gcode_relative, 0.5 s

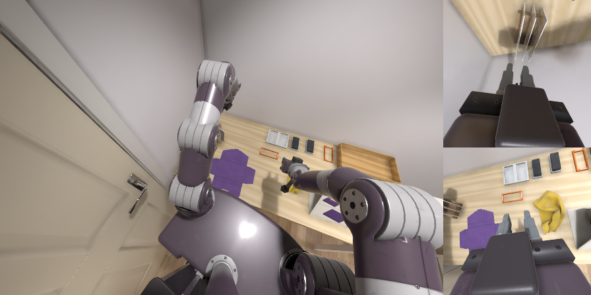R 450 -33 1034, 66 24 -71, 28 -96 -6, 30. L 529 418 1053, 7 36 -93, -98 20 0, 20. Base. Camera 3 46 1677, 44 30 -85, 56 -83 0

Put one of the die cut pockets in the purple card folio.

T1 G91 G1 X-2.2 Y-4.2 Z0.8 A0.1 B-0.1 C0.0 S29.6
T2 G91 G1 X-2.1 Y-4.5 Z2.9 A0.1 B-0.1 C0.0 S20.2
M100 (base) 9.2 25.2 0.8
